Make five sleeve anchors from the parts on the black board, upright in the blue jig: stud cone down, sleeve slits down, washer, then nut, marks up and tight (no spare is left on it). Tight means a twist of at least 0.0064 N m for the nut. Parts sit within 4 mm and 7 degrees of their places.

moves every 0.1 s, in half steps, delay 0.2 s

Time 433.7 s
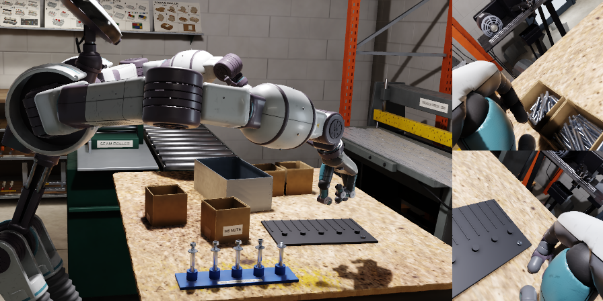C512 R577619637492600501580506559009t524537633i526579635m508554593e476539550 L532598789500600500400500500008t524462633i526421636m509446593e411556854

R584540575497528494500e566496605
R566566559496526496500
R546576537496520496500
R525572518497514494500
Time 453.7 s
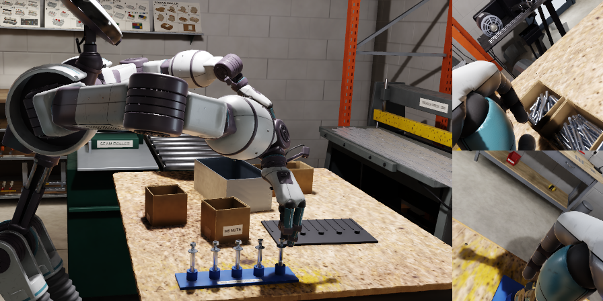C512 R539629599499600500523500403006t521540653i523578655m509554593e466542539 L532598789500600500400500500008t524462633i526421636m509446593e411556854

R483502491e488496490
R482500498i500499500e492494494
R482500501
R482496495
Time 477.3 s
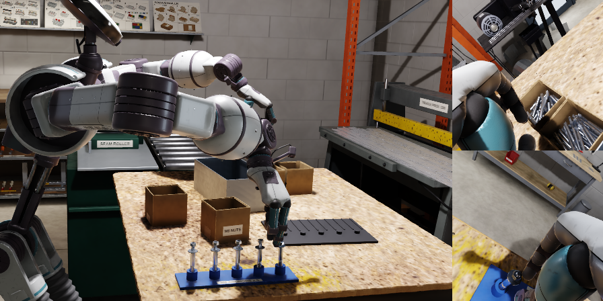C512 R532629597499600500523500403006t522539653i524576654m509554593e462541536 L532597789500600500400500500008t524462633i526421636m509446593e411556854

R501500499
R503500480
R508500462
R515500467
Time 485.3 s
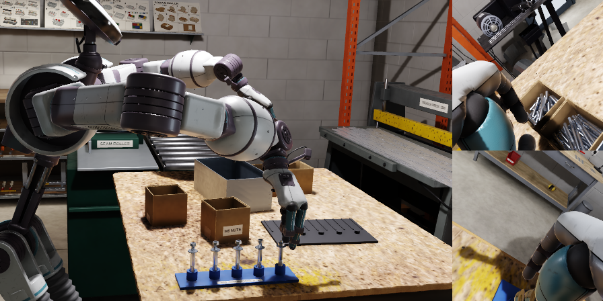C512 R541629598499600500523500403007t521539653i524577655m509554593e466541540 L532598789500600500400500500008t524462633i526421636m509446593e411556854

R479500495
R483500488
R482500492
R482500501e492492494
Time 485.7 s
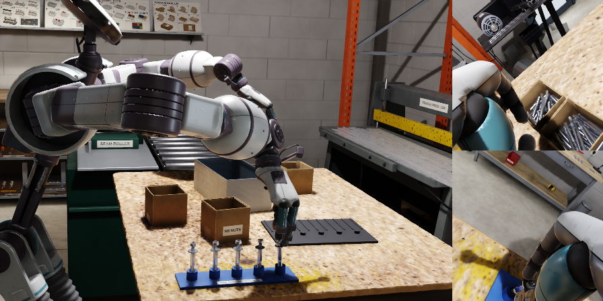C512 R536629598499600500523500403007t521539653i524578655m509554593e465542538 L532597789500600500400500500008t524462633i526421636m509446593e411556854

R480500499
R483500491i500498500
R494498473
R504502461
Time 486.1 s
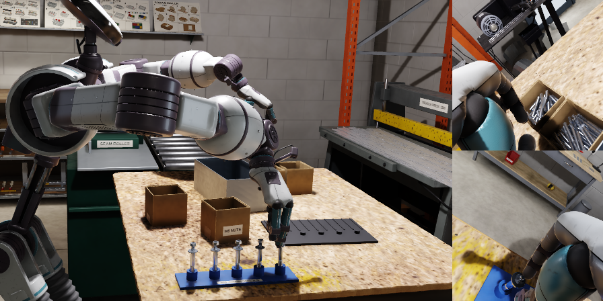C512 R533629598499600500523500403007t521539653i524578655m509554593e462541536 L532598790500600500400500500008t524462633i526421636m509446593e411557854

R515502469
R522502488
R524500508
R522500515
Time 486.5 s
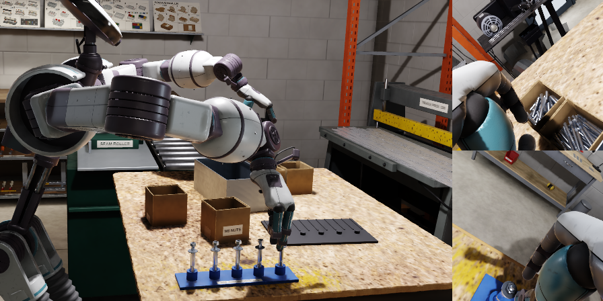C512 R534629592499600500523501403007t521539653i524577655m509554593e459542534 L532597789500600500400500500008t524462633i526421636m509446593e411557854

R521498508
R520498498
R520500501e511494509
R517502509e515492513
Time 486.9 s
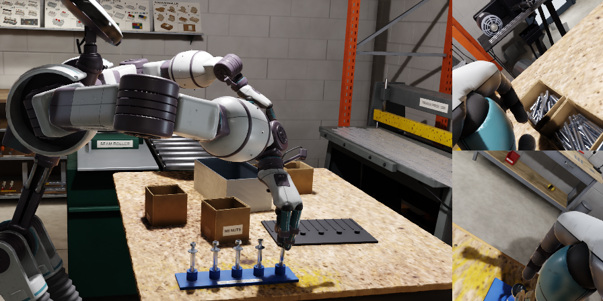C512 R539629594499600500523500403008t520537654i524577655m509554593e462542536 L532598790500600500400500500008t524462633i526421636m509446593e411557854

R506502524t502503499e519492518
R495498535t501501500
R481502529
R476500512
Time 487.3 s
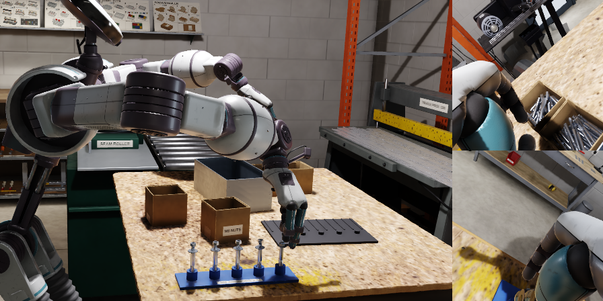C512 R541629597499600500523500403006t522539653i524577655m509554593e465541539 L532597789500600500400500500008t524462633i526421636m509446593e411557854

R477500496
R482500490i500501500
R483502494
R480504499
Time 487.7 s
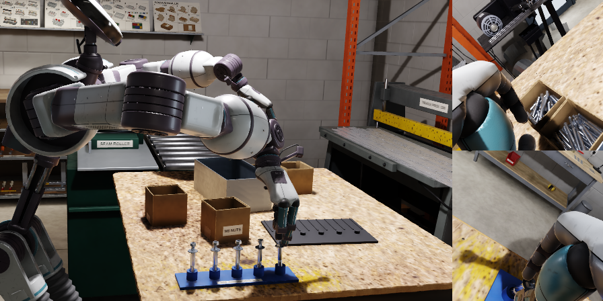C512 R537629599500600500523500403006t522539653i524576655m509554593e465541539 L532597790500600500400500500008t524462633i526421636m509446593e411557854

R480502497
R482502490
R491502476i500497500
R504500463i500499500e476500484
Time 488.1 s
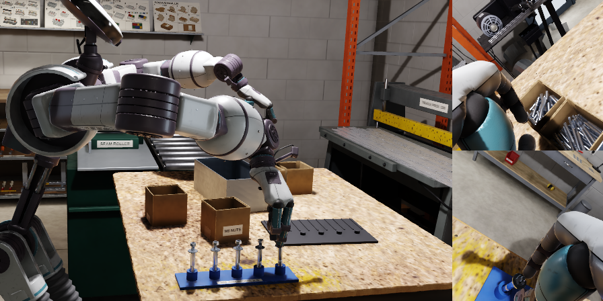C512 R533629597499600500523500403007t522539653i524578655m509554593e462542536 L532598789500600500400500500008t524462633i526421636m509446593e411557854

R516500471e488498490
R522500488e501496501 Le501502501
R521504505e514502509
R526488514e514490512
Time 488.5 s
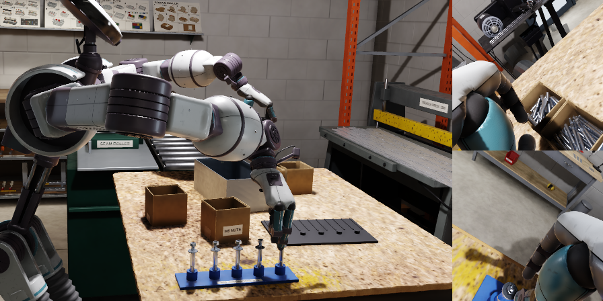C512 R534631592498600500523501403007t522539653i524577655m509554593e460543534 L531599789500600500400500500008t524462633i526421636m509446593e411558854

R517508509e517498512
R518504499
R521498499
R517502509t500501499
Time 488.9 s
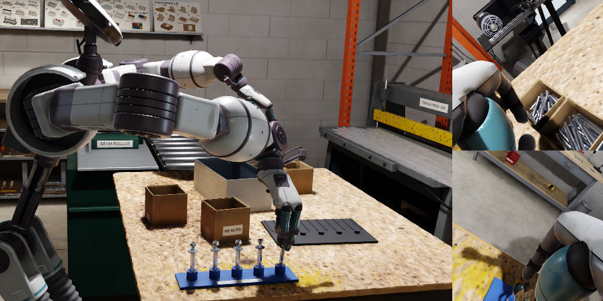C512 R539629594499600500523500403008t521537654i524577655m509554593e463541537 L532597790500600500400500500008t524462633i526421636m509446593e411557855

R505502526t500501499
R493500537
R481498529
R476498512
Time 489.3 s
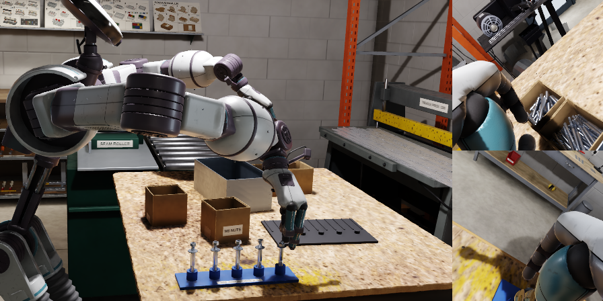C512 R541629598499600500523500403007t522539653i524577655m509554593e466542539 L532598789500600500400500500008t524462633i526421636m509446593e411557854

R477500496
R483502488e486498488
R485502492e488496490
R482502501e492496494
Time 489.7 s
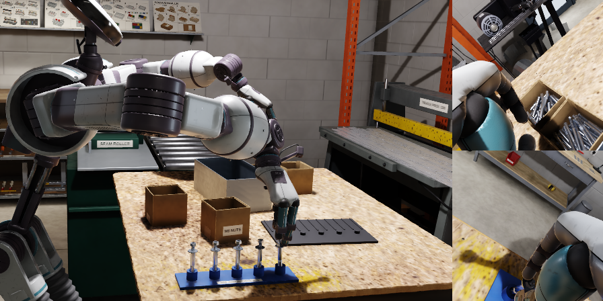C512 R537629598500600500523500403007t522539653i524577655m509554593e465541538 L532597789500600500400500500008t524462633i526421636m509446593e411557854

R480498499
R480504494
R488504493i500497499
Ri500499500
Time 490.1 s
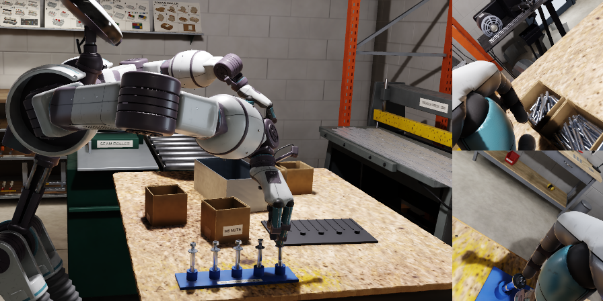C512 R533629598499600500523500403007t522539653i524578655m509554593e462541536 L532598790500600500400500500008t524462633i526421636m509446593e411557854

hold
hold
hold
hold
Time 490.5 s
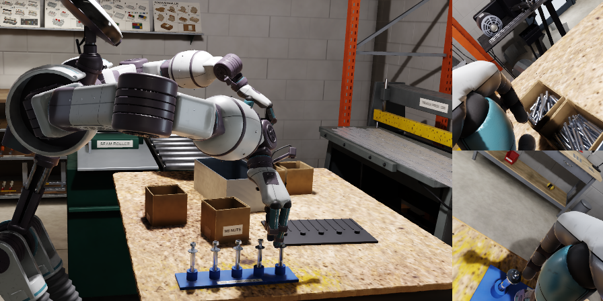C512 R532629597499600500523500403007t522539653i524577655m509554593e462541536 L532598789500600500400500500008t524462633i526421636m509446593e411557854

R502500482
R508500465
R515500469
R520500486
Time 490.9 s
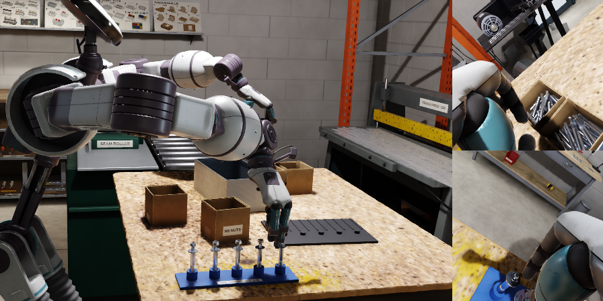C512 R533629595499600500523500403007t522539653i524577655m509554593e461542535 L532598790500600500400500500008t524462633i526421636m509446593e411557854

R522500506
R521500513
R521500508t500500501
R523500498e508496506
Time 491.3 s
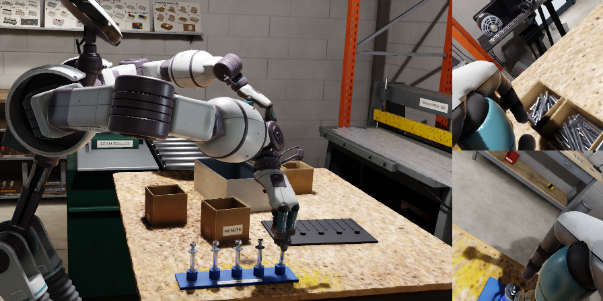C512 R537629593499600500523500403007t521539653i524577655m509554593e461542536 L532598789500600500400500500008t524462633i526421636m509446593e411557854

R520500501e510494507
R517502509e514492512
R506502524t502504499
R493500537t501501500
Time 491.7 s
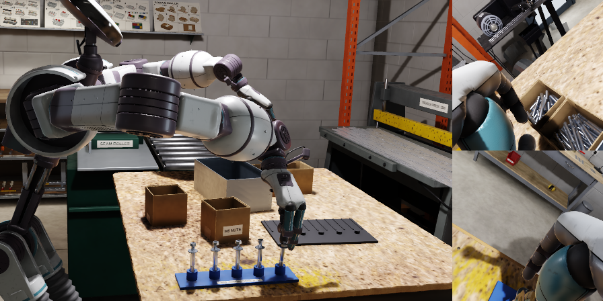C512 R541629594499600500523500403008t521538654i524577655m509554593e464541538 L532598789500600500400500500008t524462633i526421636m509446593e411557854

R481502529
R476498512t500499500
R477498496
R482500490
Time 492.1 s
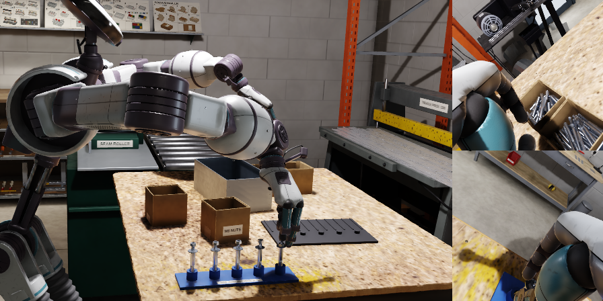C512 R538629600499600500523500403007t522539654i524577655m509554593e466541539 L532598790500600500400500500008t524462633i526421636m509446593e411557854

R483502494
R482500501i500499499
R482500498
R483500491
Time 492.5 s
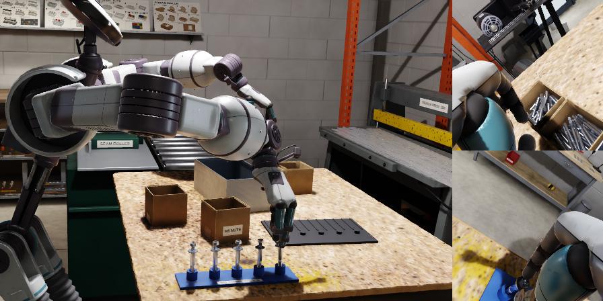C512 R535629598499600500523500403008t522539653i523579655m509554593e464542537 L532597789500600500400500500008t524462633i526421636m509446593e411557854

R492500474i500498500e478500482
R504500463i500499500e476496484
R515500469i500500501
R523500487i500501500
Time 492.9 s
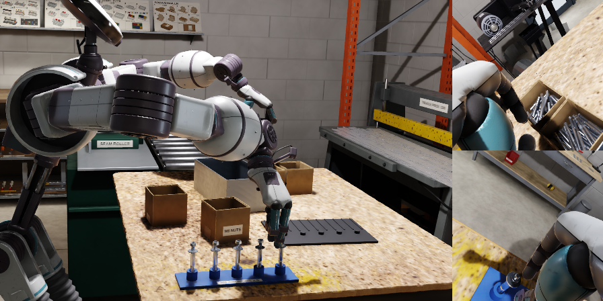C512 R533629594499600500523500403007t522539653i524577655m509554593e459542534 L532598790500600500400500500008t524462633i526421636m509446593e411556854

R521506505
R522500515
R520498509
R521500499
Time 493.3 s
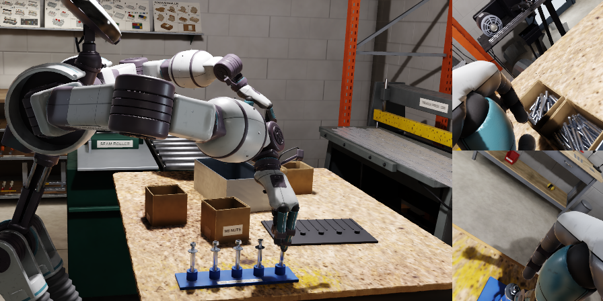C512 R537629593499600500523500403008t520538653i524577655m509554593e461542536 L532598789500600500400500500008t524462633i526421636m509446593e411556854

R521500499t501501500
R517502509
R506502524t501503499e518496513
R493500537t500501500e519488518
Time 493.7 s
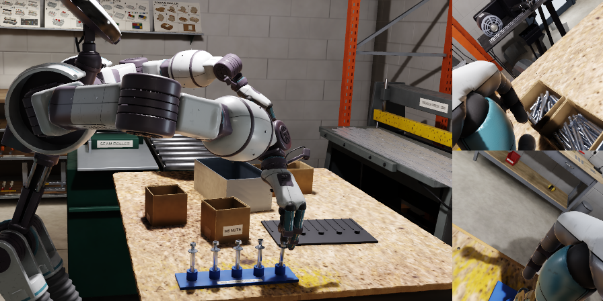C512 R541629594499600500523500403008t521538654i524578655m509554593e464542538 L532597789500600500400500500008t524462633i526421636m509446593e411556854

R481498529e508492509
R478490512e494492497
R473506495
R481504488
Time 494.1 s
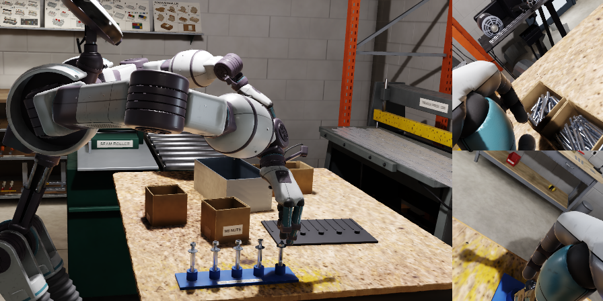C512 R539628600499600500523500403007t521539653i524578655m509554593e466540540 L532597790501600500400501500008t524462633i526421636m509446593e411556854

R485500492
R480504499
R480502499
R483500491
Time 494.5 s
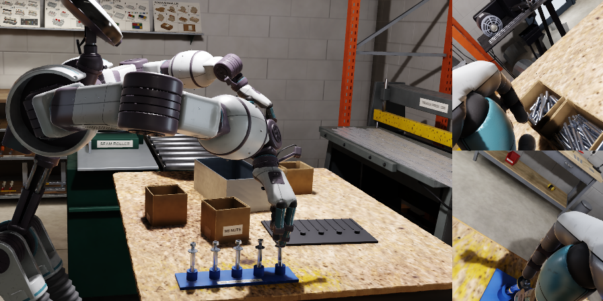C512 R535629598499600500523500403008t521539653i524580655m509554593e464541537 L532598789500600500400500500008t524462633i526421636m509446593e411557854

R492500474i500498500
R504500463
R515502469
R523500487
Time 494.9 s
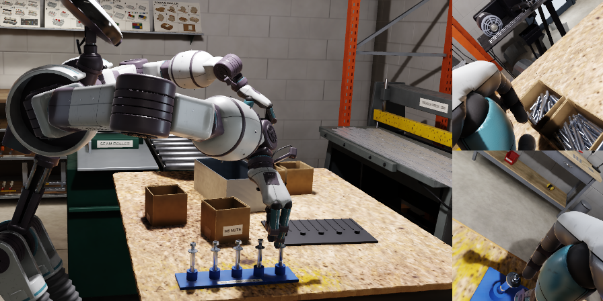C512 R533629595499600500523500403007t521539654i524578655m509554593e461542535 L532598790500600500400500500008t524462633i526421636m509446593e411557854

R524500505e515490513
R519500515
R520498509
R523502501
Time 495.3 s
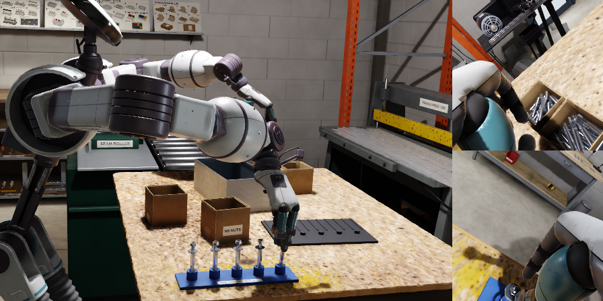C512 R537629593499600500523500403007t519539653i524578655m509554593e461541536 L532597789501600500400501500008t524462633i526421636m509446593e411556854

R523500501t502500500
R518502508
R505502523
R490500536
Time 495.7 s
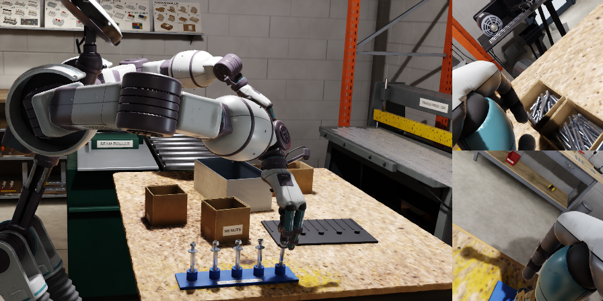C512 R541629594499600500523500403008t521538654i524578655m509554593e464541538 L532597789500600500400500500008t524462633i526421636m509446593e411556854

R481498529
R476498512t500501500
R477500496
R483502488e485498487
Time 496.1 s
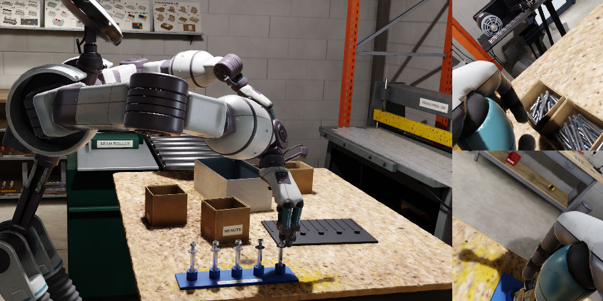C512 R538629600499600500523500403007t522538654i524578655m509554593e466542539 L532598790500600500400500500008t524462633i526421636m509446593e411556854

R485502492e489496491
R482502501e492496494
R480498499
R480502494
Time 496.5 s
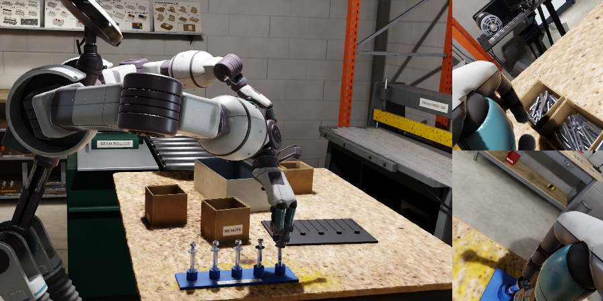C512 R535629598499600500523500403007t522539654i523579655m509554593e464541538 L532598789500600500400500500008t524462633i526421636m509446593e411557854

Ri500497499
R497500497i500499500
hold
hold
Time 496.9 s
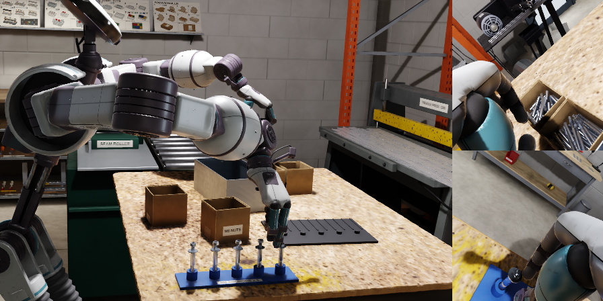C512 R532629597499600500523500403006t522539654i524577655m509554593e462542536 L532597789500600500400500500008t524462633i526421636m509446593e411556854

hold
hold
hold
R492480494
R481464488
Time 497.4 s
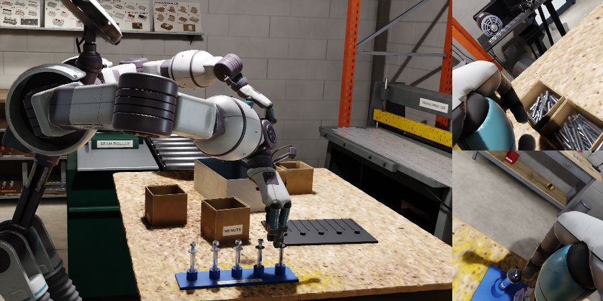C512 R532629597499600500523500403006t522539654i524577655m509554593e462542536 L532598789500600500400500500008t524462633i526421636m509446593e411556854

R458470482
R438490478e452502466
R441498478
R458500485
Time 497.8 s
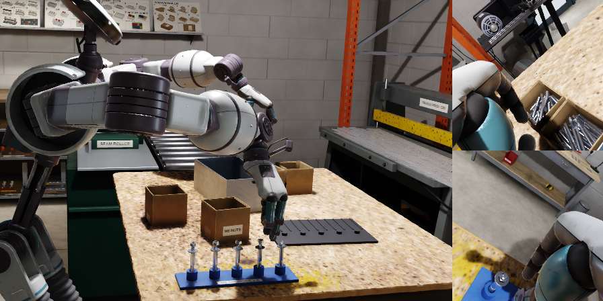C512 R526624595499600500523500403006t522539654i524577655m509554593e454541531 L532598790500600500400500500008t524462633i526421636m509446593e411556854

R478502494
hold
hold
hold
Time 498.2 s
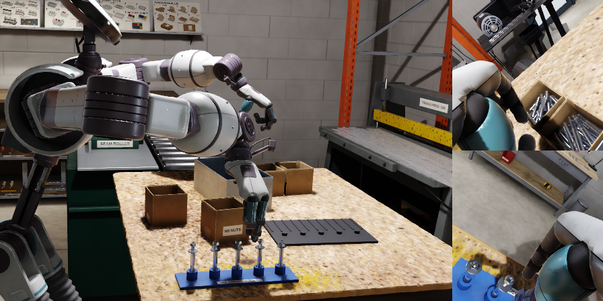C512 R518624592500600500523500403006t522539654i524577655m509554593e449542528 L532597789500600500400500500008t524462633i526421636m509446593e411556854

R501506499
R501512499
R501518499
R501518501
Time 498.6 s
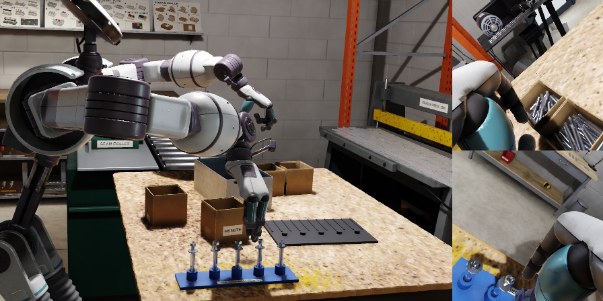C512 R518624592499600500523500403006t522539654i524577655m509554593e450542528 L532598789500600500400500500008t524462633i526421636m509446593e411556854

R501514501
R501510499
R503506486
R508502476
